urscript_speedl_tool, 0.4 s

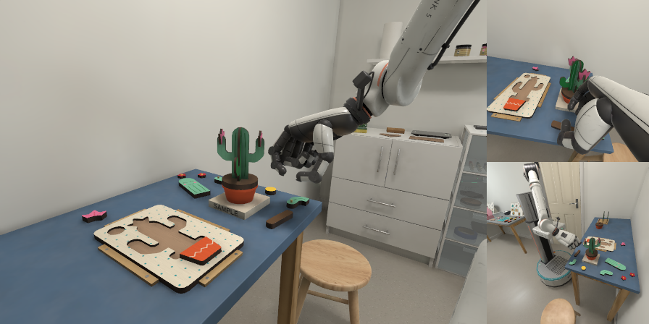R 109 207 566, -35 89 -29, -70 -4 71, 14, tips 24 42 154, 24 92 156, 9 62 106, -14 57 94, -31 55 85. Base. Camera 319, 0 28 96, 100 -2 0

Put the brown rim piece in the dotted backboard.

speedl(in_tool([-0.085, 0.013, 0.110, 0.00, 0.05, 0.02]), a=5)
rq_move(229)
set_thumb([0.000, 0.000, 0.000])
set_index([0.000, 0.000, 0.000])
set_middle([0.000, 0.000, 0.000])
set_ring([0.000, 0.000, 0.000])
set_little([0.000, 0.000, 0.000])
set_base([0.000, 0.000, 0.000])
